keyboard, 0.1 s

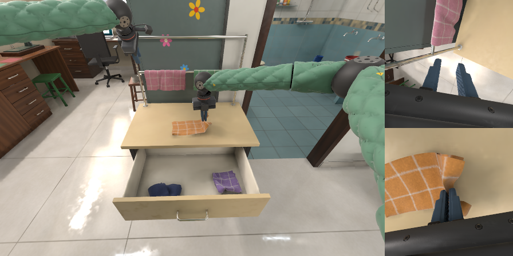R 63 497 680, 5 100 0, 100 -5 8, 4. L -255 213 775, -2 83 56, 2 56 -83, 28. Base. Head 0 39. Camera 1362, 0 64 77, 100 0 0

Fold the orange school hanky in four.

R> a5 r4 l1 z2
